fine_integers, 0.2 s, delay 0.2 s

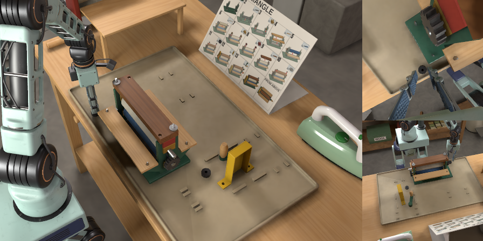R 311 296 65, 0 0 -100, -26 -97 0, 35. Base. Camera -9 -695 1112, 37 55 -75, 83 -56 0
31148,29627,6534,31114,-4135,27,3486,0,0,0

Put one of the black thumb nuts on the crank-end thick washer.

31145,29617,4428,31114,-4129,27,3487,-9,11,0
